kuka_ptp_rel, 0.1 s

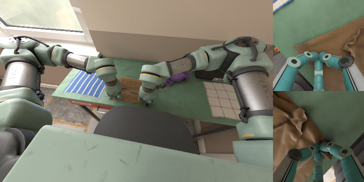R joints 94 12 -106 122 -126 92 83, 361 1 756, 8 0 -100, -100 -1 -8, 2, tips 0 -6 148, 10 6 147, -8 4 147. L joints 92 45 -105 135 -132 95 64, 365 183 756, 7 0 -100, 100 1 7, 2, tips 0 9 147, 7 -4 147, -8 -4 147. Torso joints 223. Base. Head 10 56. Camera 95 13 1247, 55 10 -83, 17 -99 0

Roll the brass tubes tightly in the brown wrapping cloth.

R: PTP_REL {A1 0.03, A2 -0.08, A3 0.07, A4 0.01, A5 0.05, A6 0.06, A7 0.05}
R: GRIP(0.0)
R: SET_thumb({thumb_x 0.0, thumb_y -3.8, thumb_z -0.1})
R: SET_index({index_x 1.0, index_y 0.9, index_z -0.5})
R: SET_middle({middle_x 1.6, middle_y -0.4, middle_z -0.6})
L: PTP_REL {A1 -0.04, A2 -0.09, A3 0.02, A4 0.09, A5 -0.06, A6 0.05, A7 0.17}
L: GRIP(0.0)
L: SET_thumb({thumb_x 0.0, thumb_y -1.3, thumb_z 0.1})
L: SET_index({index_x -2.5, index_y 1.5, index_z 0.2})
L: SET_middle({middle_x 1.1, middle_y 1.7, middle_z 0.3})
